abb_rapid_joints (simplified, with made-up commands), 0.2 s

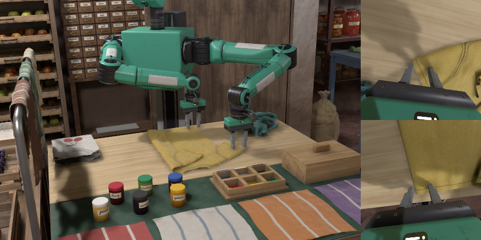R joints 84 -24 -102 92 -96 81 -104, 279 266 802, 0 -1 -100, 66 -75 0, 40. L joints 89 86 -105 109 85 -75 64, 454 529 801, 0 0 -100, 66 -75 0, 40. Torso joints 555. Base. Camera 2027 930 1462, -87 -36 -32, -37 93 -4
T_ROB_R: MoveAbsJ [84.1,-24.0,-102.0,92.0,-95.6,80.8,-104.1], v10, fine, tool0;
T_ROB_R: g_MoveTo 40.0;
T_ROB_L: MoveAbsJ [88.9,86.2,-104.7,108.6,84.7,-75.3,64.2], v10, fine, tool0;
T_ROB_L: g_MoveTo 39.9;
Set_torso [554.8];
Set_base [0.0,0.0,0.0];

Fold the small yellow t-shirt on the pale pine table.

T_ROB_R: MoveAbsJ [84.1,-23.9,-102.1,92.0,-95.7,80.6,-104.2], v10, fine, tool0;
T_ROB_L: MoveAbsJ [88.8,86.1,-104.7,108.5,84.6,-75.2,64.2], v10, fine, tool0;
Set_base [0.1,-0.1,0.0];
